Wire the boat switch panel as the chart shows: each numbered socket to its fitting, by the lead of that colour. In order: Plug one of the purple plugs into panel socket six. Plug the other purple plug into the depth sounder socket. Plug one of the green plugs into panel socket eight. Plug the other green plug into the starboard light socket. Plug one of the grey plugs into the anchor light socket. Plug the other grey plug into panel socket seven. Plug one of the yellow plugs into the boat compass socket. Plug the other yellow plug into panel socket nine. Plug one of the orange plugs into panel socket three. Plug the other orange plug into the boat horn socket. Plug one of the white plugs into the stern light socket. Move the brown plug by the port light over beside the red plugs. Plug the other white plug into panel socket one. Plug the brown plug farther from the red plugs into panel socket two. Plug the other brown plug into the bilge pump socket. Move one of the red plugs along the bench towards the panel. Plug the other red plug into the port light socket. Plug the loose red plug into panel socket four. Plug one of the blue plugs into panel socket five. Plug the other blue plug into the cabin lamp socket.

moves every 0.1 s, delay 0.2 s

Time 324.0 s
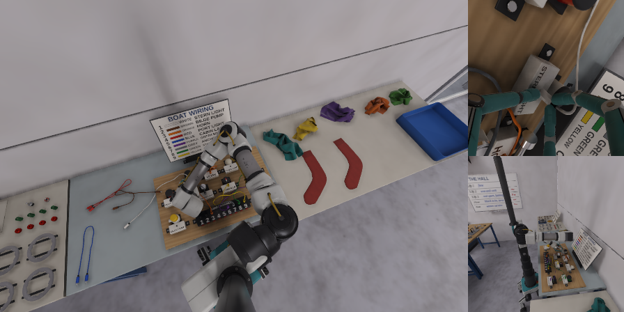C562 R435761349473568568476427564015t500485700i507511699m492511699e498664363

Ri508499500
Ri501500500m500501500
Ri497500500
hold
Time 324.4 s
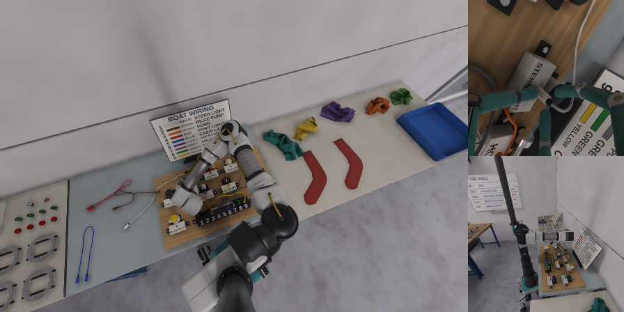C562 R435759350474570567476428565027t500482700i519509699m482509700e500662362

R500498498m501500500
R501495495
R503492492
R504488488
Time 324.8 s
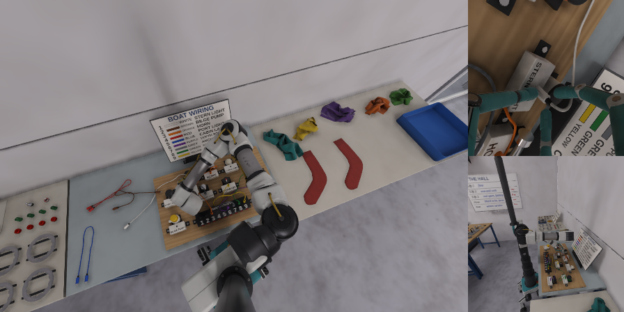C562 R435759350474570567475428565024t500482700i516509699m483510699e500662362

R505487486
R503489489
hold
hold
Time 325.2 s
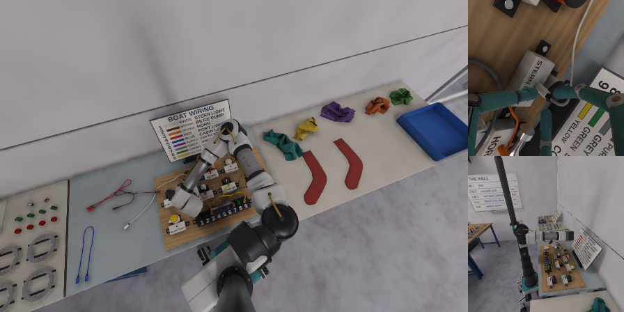C562 R437756347474570567475428565024t500482700i516509699m484509699e499661362

hold
R500489498500501500500
R499478498499502499500
R496470498495507498500
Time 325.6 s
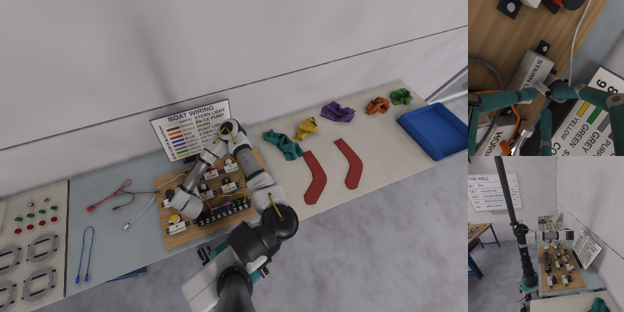C562 R437755346474570567475428565024t500482700i516509699m484509699e499660362

R491469498491512497500
R485471497488516497500
R480475496487517497500
R476480494486518497500
